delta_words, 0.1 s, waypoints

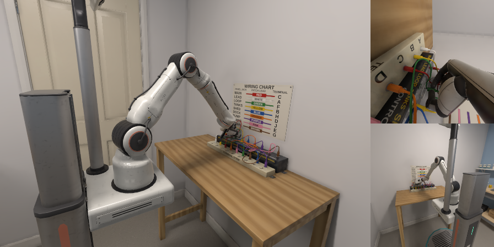R 361 373 1181, 76 55 34, -40 -1 91, 0, tips 24 52 155, 26 79 157, 9 64 90, -14 61 81, -31 59 73. Base. Camera 472, 0 24 97, 100 -1 0

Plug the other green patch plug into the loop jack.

R left 15 down 1 near 5 tipleft 1 open 1t501505498i501495498m500500499r499501499l500501499
